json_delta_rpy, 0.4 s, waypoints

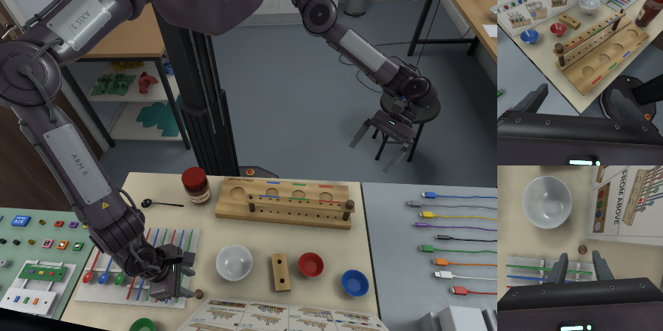R 309 -558 85, 23 19 -95, 63 -77 0, 42. L 541 -9 158, -24 -66 -71, -94 34 0, 110. Base. Camera 623 -640 831, -41 49 -77, 82 57 -9

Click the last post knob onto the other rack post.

{"right": {"position": {"x": -3.0, "y": -8.9, "z": -20.0}, "rotation": {"roll": 0.3, "pitch": -0.3, "yaw": -1.0}}, "left": {"position": {"x": 0.8, "y": 0.4, "z": -0.5}}}
